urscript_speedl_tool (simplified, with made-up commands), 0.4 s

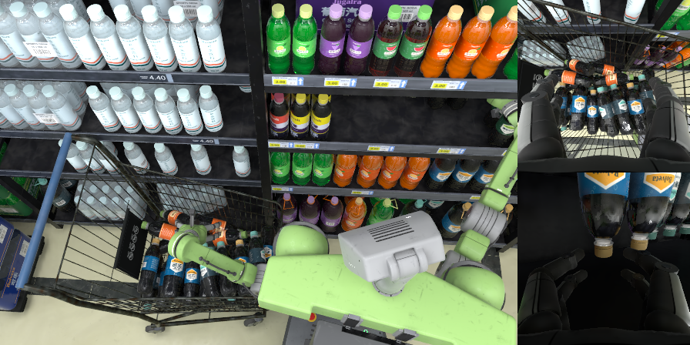R 669 1158 964, -28 0 96, -96 0 -28, 55, tips 19 -35 147, 18 36 147, -18 35 147, -18 -35 146. L -294 1479 564, -1 83 55, 100 6 -6, 126, tips 18 74 147, 18 -74 147, -18 -74 147, -18 74 147. Base. Camera 2432, -5 88 47, 100 5 0

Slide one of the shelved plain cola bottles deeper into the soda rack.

right: speedl(in_tool([-0.004, 0.011, 0.081, 0.02, -0.02, 0.02]), a=5)
right: rq_move(196)
right: set_thumb([0.000, 0.035, 0.000])
right: set_index([0.000, -0.034, 0.000])
right: set_middle([0.000, -0.034, 0.000])
right: set_ring([0.000, 0.034, 0.000])
left: speedl(in_tool([0.000, 0.000, 0.001, 0.00, 0.00, 0.00]), a=5)
left: rq_move(0)
left: set_thumb([0.000, 0.000, 0.000])
left: set_index([0.000, 0.000, 0.000])
left: set_middle([0.000, 0.000, 0.000])
left: set_ring([0.000, 0.000, 0.000])
set_base([0.000, 0.000, 0.000])
